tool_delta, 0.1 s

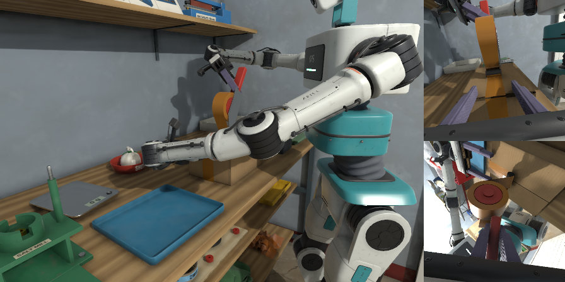R 93 96 1024, 36 56 -75, 46 59 66, 22. L -18 270 870, 56 18 81, 82 0 -57, 84. Base. Camera 400, -1 28 96, 100 3 0

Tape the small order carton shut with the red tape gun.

R491527490499499499478 L496500500500499500500 B500500500
